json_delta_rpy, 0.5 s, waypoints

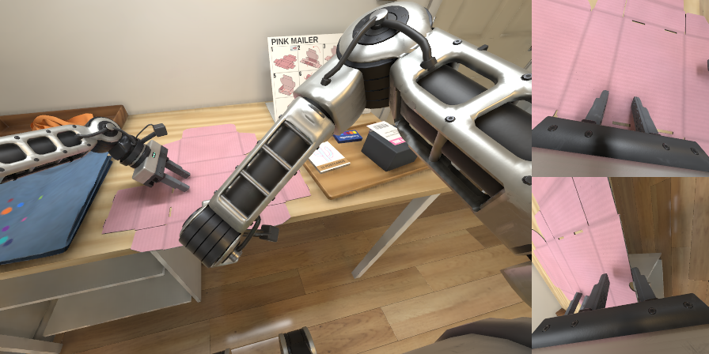R 367 21 822, 54 0 -84, -84 0 -54, 41. L 546 121 818, 0 -59 -81, -100 0 0, 41. Base. Head -13 46. Camera 116 -18 1230, 68 -15 -71, -22 -98 0

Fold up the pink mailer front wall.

{"right": {"position": {"x": 39.7, "y": 1.3, "z": 43.1}, "rotation": {"roll": 0.2, "pitch": -0.3, "yaw": -0.1}, "grip": 0.36}, "left": {"position": {"x": -1.9, "y": 0.2, "z": -14.9}, "rotation": {"roll": 1.1, "pitch": 0.3, "yaw": 0.0}}, "base": {"forward": 0.1, "left": 0.0, "turn_left": 0.0}}
